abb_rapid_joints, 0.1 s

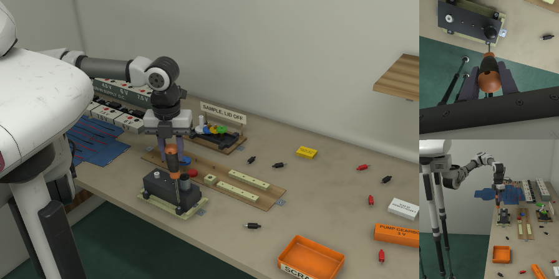R joints -56 105 77 133 70 89 81, 567 -79 208, -1 -1 -100, 37 -93 0, 31. Torso joints 644. Camera -229 -677 892, 72 44 -55, 49 -87 -6
MoveAbsJ [-56.2,105.0,77.1,132.5,69.7,88.7,80.5], vmax, fine, tool0;
g_MoveTo 31.0;
Set_torso [644.1];

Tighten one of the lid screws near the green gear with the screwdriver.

MoveAbsJ [-56.4,108.5,78.3,132.2,68.0,85.7,50.6], vmax, fine, tool0;
g_MoveTo 22.4;
Set_torso [642.9];
